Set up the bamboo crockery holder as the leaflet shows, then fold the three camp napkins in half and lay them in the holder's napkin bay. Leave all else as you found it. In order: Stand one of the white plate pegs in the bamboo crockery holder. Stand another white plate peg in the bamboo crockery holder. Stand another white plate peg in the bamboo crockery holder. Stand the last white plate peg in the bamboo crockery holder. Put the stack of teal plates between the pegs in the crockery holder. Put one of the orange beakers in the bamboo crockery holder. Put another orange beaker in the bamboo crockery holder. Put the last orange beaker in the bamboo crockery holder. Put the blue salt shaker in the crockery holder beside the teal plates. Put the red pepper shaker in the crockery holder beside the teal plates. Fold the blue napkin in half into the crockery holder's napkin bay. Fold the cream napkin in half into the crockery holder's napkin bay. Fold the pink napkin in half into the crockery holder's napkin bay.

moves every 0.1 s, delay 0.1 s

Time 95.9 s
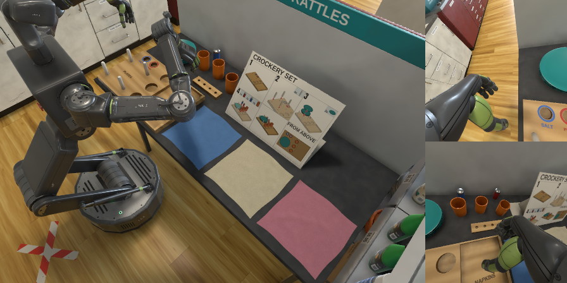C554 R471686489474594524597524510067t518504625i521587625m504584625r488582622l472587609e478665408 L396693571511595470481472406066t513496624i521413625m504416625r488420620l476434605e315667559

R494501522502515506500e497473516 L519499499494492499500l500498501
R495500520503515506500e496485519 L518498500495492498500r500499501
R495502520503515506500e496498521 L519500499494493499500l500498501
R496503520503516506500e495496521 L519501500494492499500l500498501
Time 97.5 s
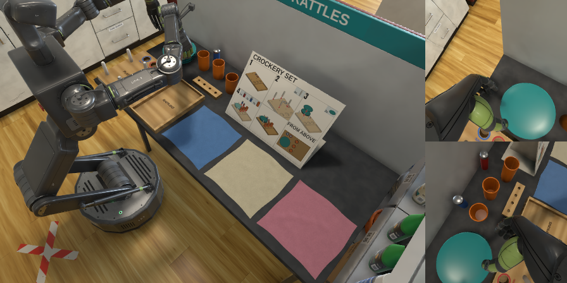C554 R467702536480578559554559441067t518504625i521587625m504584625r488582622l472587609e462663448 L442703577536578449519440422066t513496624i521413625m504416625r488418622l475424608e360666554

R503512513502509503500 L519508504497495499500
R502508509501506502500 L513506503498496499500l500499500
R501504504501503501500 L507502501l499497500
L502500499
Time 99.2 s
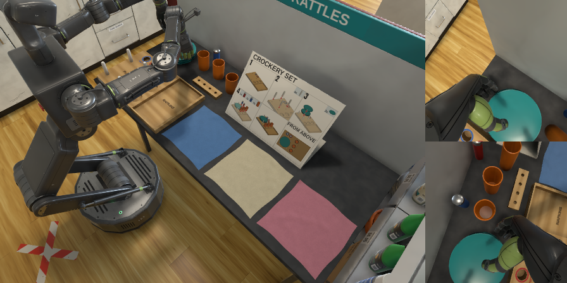C554 R468707542483576563544563436067t518504625i521587625m504584625r488582622l472587609e458664452 L450707579540575448523437426066t513496624i521413625m504416625r488418622l474418609e368666550

R498510499500501500500 L498509499l500499500
R496518499 L498516499
R496522500 L498521499
R497524499 L498524499
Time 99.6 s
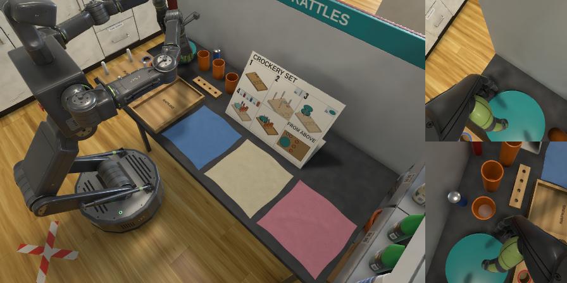C554 R467714542484576563543563436067t518504625i521587625m504584625r488582622l472587609e458668452 L449714579540575448523437426066t513496624i521413625m504416625r488418622l474417609e367670550

R498523499 L499523499501499500500l499499500
R499519499 L499518498
R500513499 L499513498
R499506498 L499506498500500500500
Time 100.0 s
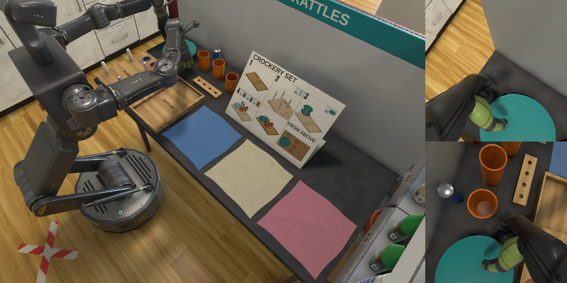C554 R466722542484576563543563436067t518504625i521587625m504584625r488582622l472587609e457672452 L449722579540576449524437426066t513496624i521413625m504416625r488418622l473417609e366674550

R499501498
hold
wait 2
R500500499 L500500498
R500501500 L501501498
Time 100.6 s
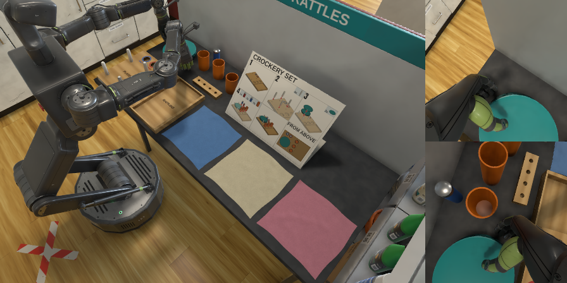C554 R466723542484576563543563436067t518504625i521587625m504584625r488582622l472587609e457673452 L449723579540576448524437426066t513496624i521413625m504416625r488418622l473417609e366675550

R499502500 L501502497
R498502500501499500500 L501502497
R498501501 L501501496
R499500502 L501499495
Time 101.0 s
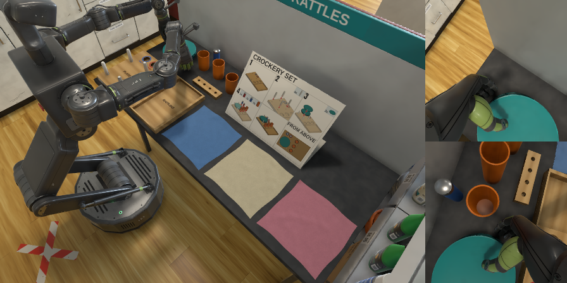C554 R466724543483575564544564437067t518504625i521587625m504584625r488582622l472587609e457674453 L450725578540576448524437426066t513496624i521413625m504416625r488418622l473417609e366676550

R498499502 L501499494500501500500
R498499502 L501499495
R498499502 L502498495
R498499502 L502498495
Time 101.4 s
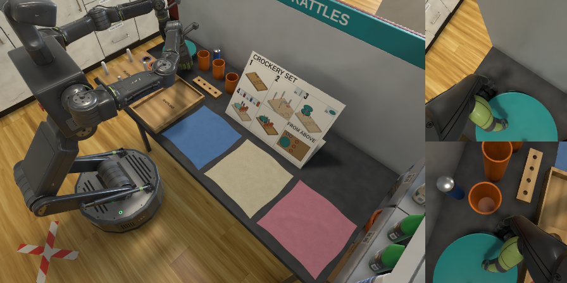C554 R465725545483575564544564436067t518504625i521587625m504584625r488582622l472587609e455673454 L451725576540576448523437426066t513496624i521413625m504416625r488418622l473417609e367676549

R498498502 L501498494
R498498502 L501499495
L500499497
hold
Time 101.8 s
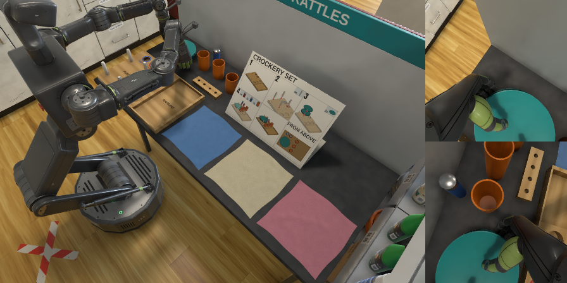C554 R464724546483575564544564436067t518504625i521587625m504584625r488582622l472587609e454673456 L451725575540576448523437426066t513496624i521413625m504416625r488418622l473417609e367676549

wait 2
R499499499 L500498497
R499499500
R499499501 L500499496
R499499501500501500500 L500499496
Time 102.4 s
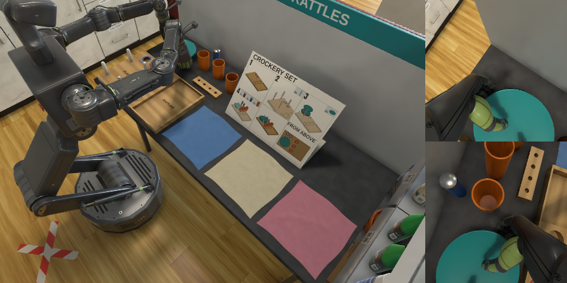C554 R464725546483575564544564437067t518504625i521587625m504584625r488582622l472587609e453673456 L451725575540576448523437426066t513496624i521413625m504416625r488418622l473417609e367676549

R498499500 L500499496500499500500
R498499500 L500499496m499501500
L501499496
R499499500 L501498496m499502500
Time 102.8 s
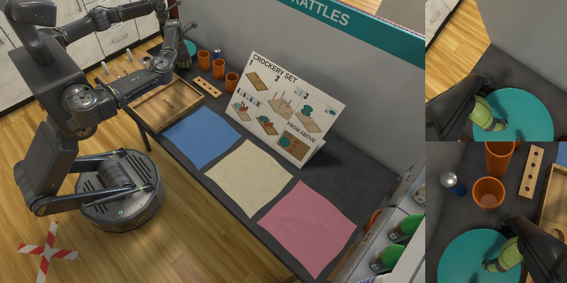C554 R464725547484575564543563436067t518504625i521587625m504584625r488582622l472587609e452673457 L452725574540575448524437426067t513496624i521413625m504415625r488418622l473417609e366676549

hold
L499498498m501503500
Lm502504500r499501499
Lm503504500
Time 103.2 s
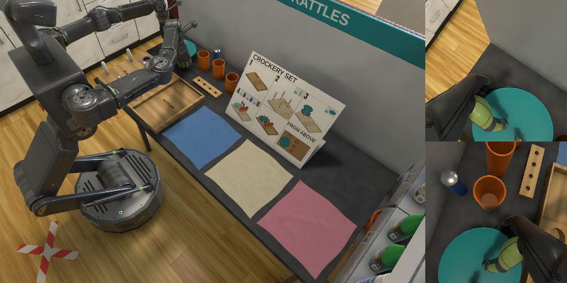C554 R464725548484575564543563436067t518504625i521587625m504584625r488582622l472587609e452673458 L452725573540575448524437426067t513496624i521413625m504416625r488417622l473417609e366676549

hold
Lm501503500
Lm499502500r501500501
Lm497502499r501501501
Li500503500m497501499
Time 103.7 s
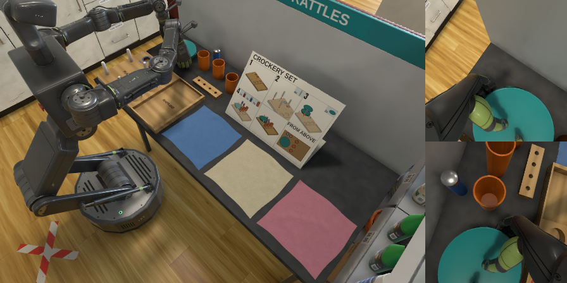C554 R464725548484575564543563436067t518504625i521587625m504584625r488582622l472587609e452673458 L452725573540575448524437426066t513496624i521413625m505416626r487418621l473417609e366676549

Lm497501499r500501500
hold
Li501502500m500500499r500501499
Li501503500m503500500r500502499
Li501504500
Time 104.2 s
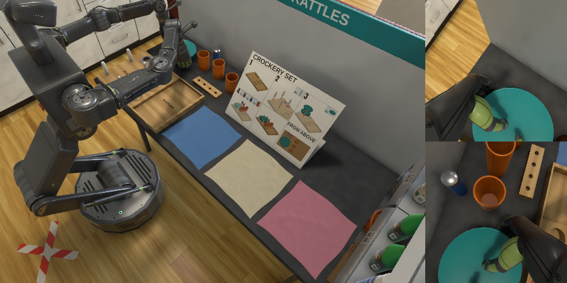C554 R464725548484575564543563436067t518504625i521587625m504584625r488582622l472587609e452673457 L452725573540575448524437426065t513496624i521415625m502416625r488419622l473417609e366676549

L500498499i500505500m503500501
R500498498 Lm500500501r499502500
L500498498i499503501r499501501
Rm500499501 Li498502501m499500500r500500501
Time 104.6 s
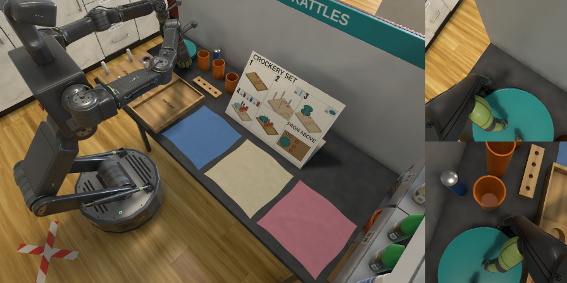C554 R464725548484575564543563436068t518504625i521587625m504585625r488582622l472587609e452673457 L452725573540575448524437426065t513496624i521417626m504416626r487420622l473417609e366676549

Li498500501r501498501
Li499500500r502498500
R500499498i500498501m500498500r500499500 Li500498499
Ri500497501m500498499 Li502497499
Ri500497500m500499498 Li503497499r499501500
Rm500500498 Li503499499r499502500
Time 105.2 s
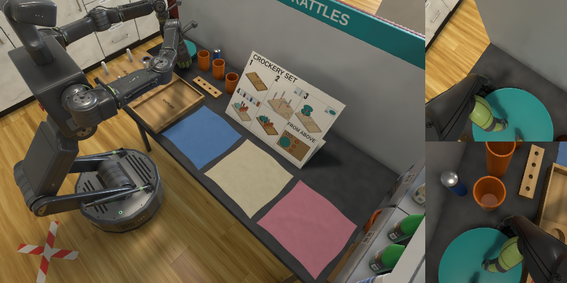C554 R464725548484575564543563436066t518504625i521585626m504583626r488581622l472587609e452673457 L452725573540575448524437426067t513496624i521413625m504415625r489417622l473417609e366676549

Rm500501498 Li500502500m499502499r498504499
Ri499499500m500501499 Li499503500m499503499r498504499
Rm500502501 Lm499504499r499504499
Rm500501502 Lm500503500
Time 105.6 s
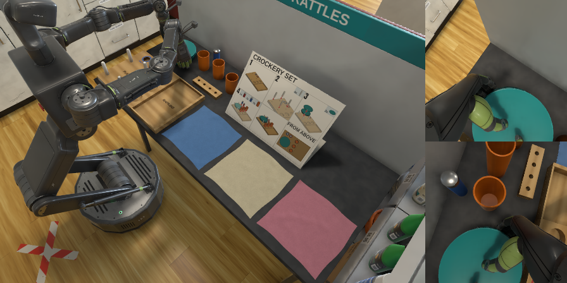C554 R464725548484575564543563436066t518504625i521585625m504585624r488581622l472587609e452673457 L452725573540575448524437426065t513496624i522415625m503417625r486420621l473417609e366676549

Ri499498500m500500501 Lm501502501r502502500
Ri499497500 Lm502500501r503501501
Ri500497500m500499500 Lm503499501r503500501
Ri501496500 Lm503498500r502500501
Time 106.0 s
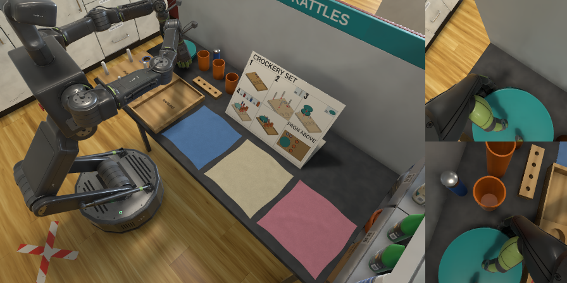C554 R464725548484575564543563436066t518504625i520584625m504585625r488581622l472587609e452673457 L452725573540575448524437426065t513496624i522415625m505416626r489419622l473417609e366676549

Li499501501m501498500r501500500
Ri502497500 Li499503501m499498499r499500500
R499497499 L500497498i498503501m497500499r497500499
R499496499 L500496498i499505500r497500499
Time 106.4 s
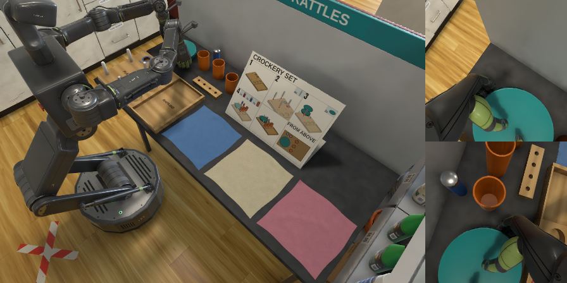C554 R464725548484575564543563436066t518504625i522584625m504585625r488581622l472587609e452673457 L452725573540575448524437426066t513496624i521415626m505414625r488418622l473417609e366676549

R499493498i500498500 L500493498m499501500r497500499
R500491498i498498500 L499491498i501503499m500501500r499501499
R500490498i497499500r500499500e499491504 L499490498i502501499r500503499
R499491499i496499500r500497500e498491504 L499490498i503500499r502504500
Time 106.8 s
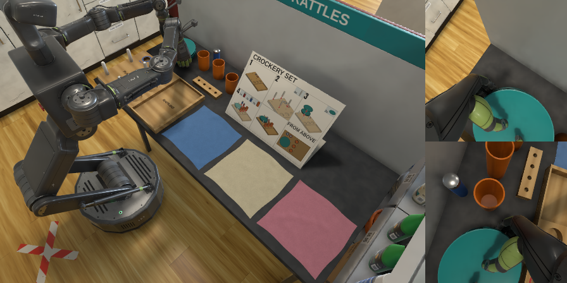C554 R464722548484575564543563436066t518504625i521584625m504585625r487582622l472587609e453671457 L452722573540575448524437426065t513496624i521417625m504415625r486418621l473417609e366675550

R499492499r500496500e498494503 L500491498r503505500
R500493498i499499500r500495499e499496501 L500493498i501500500r503503501
Ri502498500 Li499501501r503503501
R500497498i504498500 Li497503501
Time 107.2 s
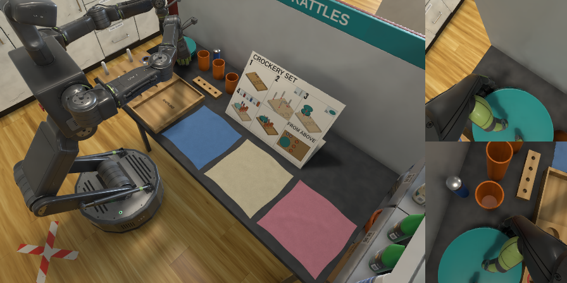C554 R464720548484575564543563436066t518504625i519584625m504585625r487579621l472587609e453669457 L452720573540575448524437426066t513496624i523415625m504415625r489419622l473417609e367674550

Ri505498500r501498500 Li497503501r500502501
Ri505498500r501500500 Li497504500r498502500
Rr501502501 L499498498r497501499
Ri500498500r501503501 Lr497498499
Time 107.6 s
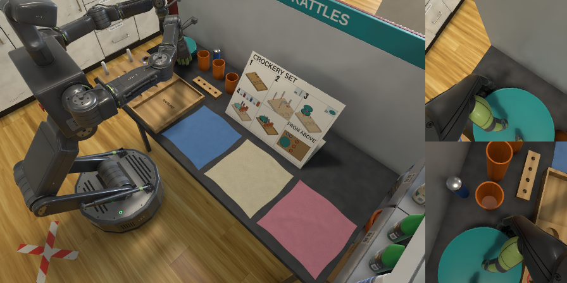C554 R464720548484575564543563436066t518504625i525584625m504585625r488580621l472587609e453669457 L452720573540575448524437426065t513496624i519416626m504415625r488420622l473417609e367674550

Ri496498500r500503501 Li501502499r497497499
Ri495498500r499501500 Li503501499r499497499
Ri495498500m500499500r498498499 Li503500499r501499499
Ri495498500m500498500r498496498 Li503499500r503502499
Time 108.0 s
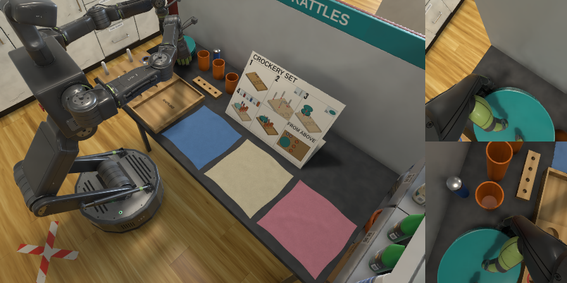C554 R464720548484575564543564436066t518504625i520584625m504585625r487583622l472587609e453669457 L452720573540575448524437426065t513496624i521416625m504415625r486416621l473417609e367674550

Ri496499500m500497500r499494498 Li502499501m500501501r503505500
Ri499500500m500499500r500493498 Li501502501m501502501r503505500
Ri503500500r502494500 Li499503501m501503501r502504501
Ri505500500m500501500r503496501 Li497504501r501503501
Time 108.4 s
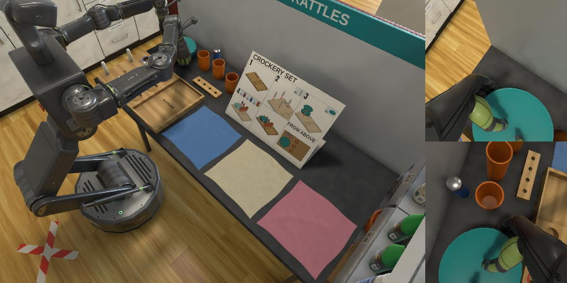C554 R464720548484575564543563436065t518504625i518584625m504584625r486579620l472587609e453669457 L452720573540575448524437426065t513496624i523415626m504416626r489419621l473417609e367674550

Ri505500500r504498502 Li497504500m500500499r499503501
Ri505499500r503500502 Li497504500m499499499r497502501
Ri504499500r501501502 Li498502499m498497498r497501500
Ri501498500r498501500 Li499499499m499499499r497500500
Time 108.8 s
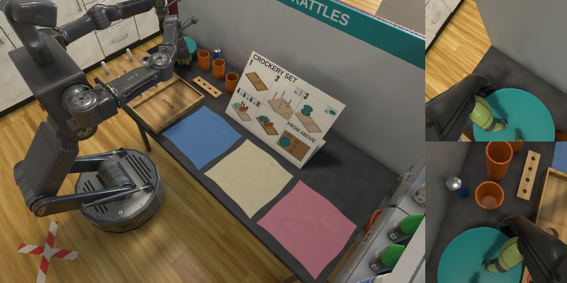C554 R464720548484575564543563436066t518504625i524585625m504585625r490581623l472587609e453669457 L452720573540575448524437426065t513496624i519417626m504416625r487420623l473417609e367674550

Ri498498500r496500498 Li501497499m501500500r499498499
Ri495497500r494502498 Li503498499m501501501r501497499
Ri495497500r494502498 Lr503497498
Ri495496499m500499500r497500498 Li503502500m500502501r503499499
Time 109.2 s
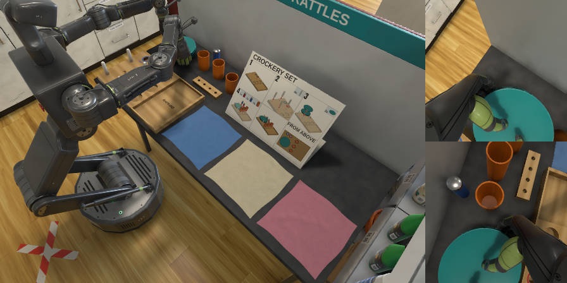C554 R464720548484575564543564436066t518504625i520584625m504585625r484583621l472587609e453669457 L452720573540575448524437426067t513496624i522414624m504414625r487416621l473417609e367674550

Ri496497499r502498500 Li501503501m500504501r503503499
Ri498497499m501498499r505497501l501500500 Li499502501m500505500r502506500
Ri502499501m500499500r505495502 Li497503501m500506499r500505500
Ri505499501r505494502 Li498501500m500504499r498504501
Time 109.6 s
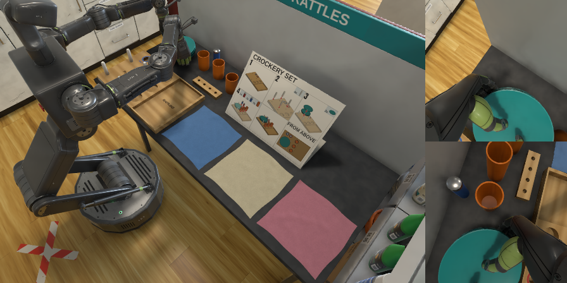C554 R464720548484575564543563436065t518504625i518583625m504584625r487582622l472587609e453669457 L452720573540575448524437426064t513496624i521416625m504417626r489418621l473417609e366674550

Ri505500501r505493501 Lm499502499r497504501
Ri505500501m500501500r503494500 Li501499500m499499499
Ri504500501m500501500r499496498 L500498498i501499500m500498499r498502501
Ri502500500r495500498 Li501500500m501497499r500500501
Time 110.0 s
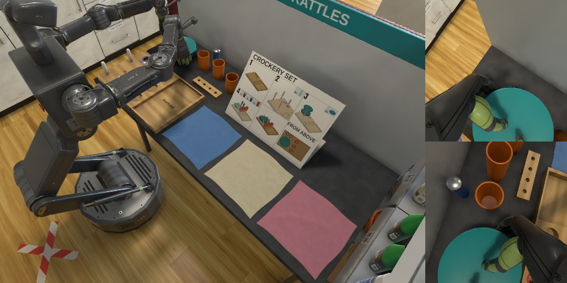C554 R464720548484575564543563436066t518504625i524585626m504585625r491578623l472587609e453669457 L452720573540575448524437426066t513496624i521414625m503416625r486421622l473417609e367674550

Ri498499499r495505498 Li501502500m501497500r501499500
Ri495500499r495505498 Li500504500m501498500r503498499
Ri495500499r495505498 Li500505500m500501501r503497499
Ri495498499m500499500r497502499 Li499505500r503497498
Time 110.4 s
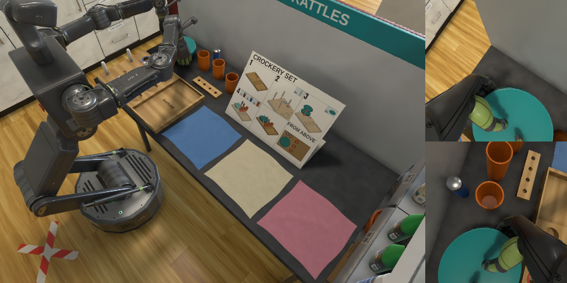C554 R464720548484575564543564436067t518504625i520586625m504585626r484584620l472587609e453669457 L452720573540575448524437426066t513496624i522416625m504414625r488417622l473417609e367674550

Ri496496499m500498500r501499501 Li498504500
Ri498495499m501496499r505495503 Lm500501500r499502499
Ri502495500m501496499r506495502 Li498501499r497506500
Ri505496502m501496499r506494502 Li499500499r497505501
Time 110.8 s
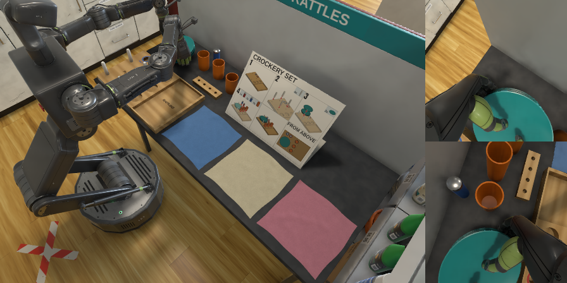C554 R464720548484575564543563436065t518504625i518582624m504583625r487583622l472587609e453669457 L452720573540575448524437426065t513496624i520418625m504415625r488416621l473417609e367674550

Ri505497502m500497499r505492501 Li501498500r498505501
Ri505498502m499499500r502491500 Li503497500r499504501
Ri504502501m498501501r498493498 Li503498501r500505501
Ri502506499m498504501r495499498 Li503500501m500501500r502505500
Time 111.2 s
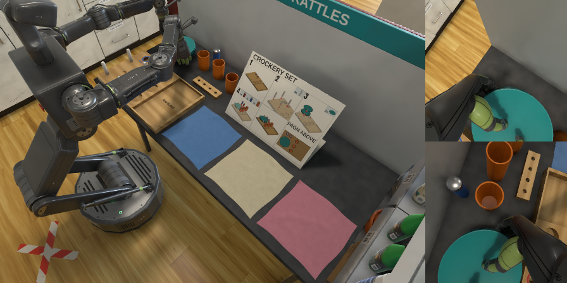C554 R464720548484575564543563436063t518504625i524582627m504582625r491577623l472587609e453669457 L452720573540575448524437426067t513496624i522414625m504415625r486419622l473417609e367674550

Ri497506498m500502501r495505498 Li502503501m500502500r503505499
Ri495506498m501501500r495505498 Li500505500m499503500r503502499
Ri494504498r495506498 Li497506500m500501500r502500499
Ri494498499r498504499 Lr501497499
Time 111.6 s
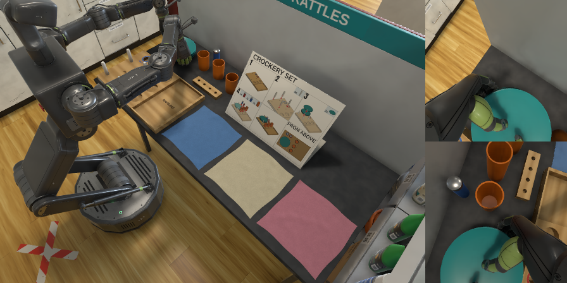C554 R464720548484575564543564436069t518504625i520590625m504586626r484583620l472587609e453669457 L452720573540575448524437426064t513496624i522417626m504417625r489421622l473417609e367674550

Ri498495500m501498499r502501501 Li497503499m500499500r499496499
Ri502495501m501495499r505497502 Li497499499m500499500r498497499
Rm501494498r506495502 Li498497499r497499500
Ri503499501m500494499r506494502 Li500495499r497502501
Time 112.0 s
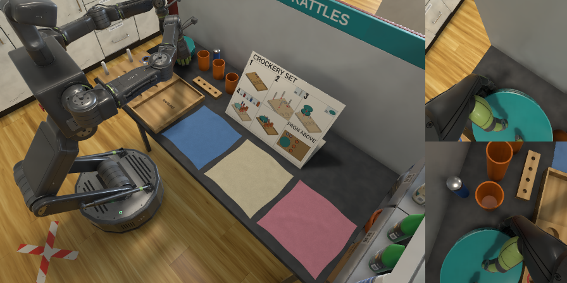C554 R464720548484575564543564436066t518504625i520585625m505584625r488584622l472587609e453669457 L452720573540575448524437426065t513496624i519417625m504415625r487416621l473417609e367674550

Rm499495499r504493501 Li503495500r498503501
Rm498497500r501491500 Li503498501r500503501
Rm498500501r497492499 Li502501501m501503500r502504501
Rm498503502r495496498 Li500503500m501504499r503505500
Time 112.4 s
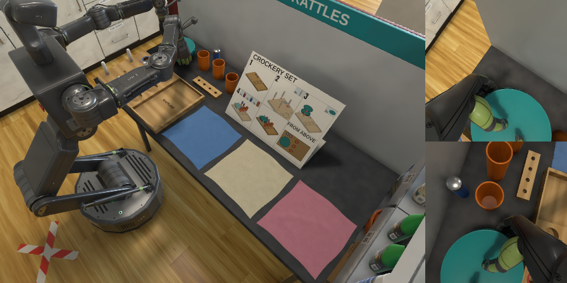C554 R464720548484575564543563436065t518504625i521585625m503581625r490578623l472587609e453669457 L452720573540575448524437426068t513496624i521412625m504414625r486418622l473417609e367674550

Rm499505502r495501498 Li499506500m501506499r503506500
Rm501503501r495505498 Li499508500m500506499r503504499
Ri499498500m501501499r497506498 Li499507500m499505500r502502499
Ri499496500m501499499r500506499 Lm498502500r500498499
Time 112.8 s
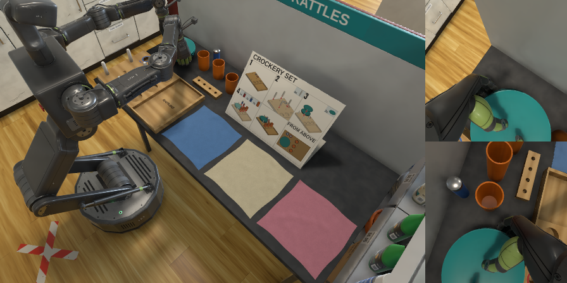C554 R464720548484575564543563436067t518504625i521586625m503585626r484583620l472587609e453669457 L452720573540575448524437426062t513496624i521419625m505419625r489422622l473417609e367674550

Ri499495500m501499499r504502500 Li501500500m498498501r498497499
Ri500494500r506497502 Li501495500m498494501r497496499
Rm501498499r506495502 Lm500493501r497498499
Ri501498499r505494502 Lm501494500r497501500
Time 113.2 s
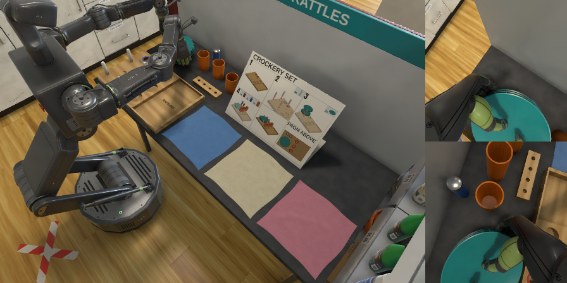C554 R464720548484575564543564436064t518504625i521581625m504584625r489585622l472587609e453669457 L452720573540575448524437426065t513496624i521417625m502414626r486415621l473417609e367674550

Ri501501500r502492501 Lm502500499r499505501
Ri501504500m500500501r499490500 Lm501503499r501504501
Ri501507500r496489499 Lr503505501
Ri500504500m499501500r496493498 Li499501500m500502500r503506500
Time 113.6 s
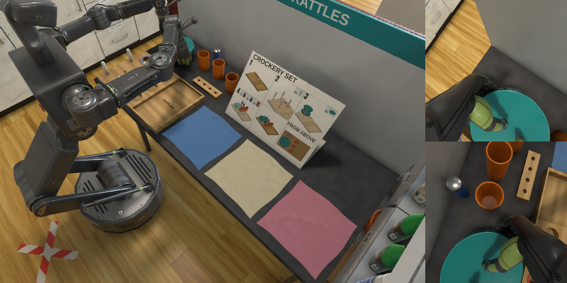C554 R464720548484575564543563436066t518504625i522585625m505584626r489579623l472587609e453669457 L452720573540575448524437426067t513496624i521414625m504414625r486416622l473417609e367674550

Ri499500500r495497498 Li499503500m500504500r503507499
Rr496501498 Li499504500m500505500r503507499
Rr498503498 Li500505500m500503500r502507499
Ri500498500r501504498 Li500504501m500500501r501504500
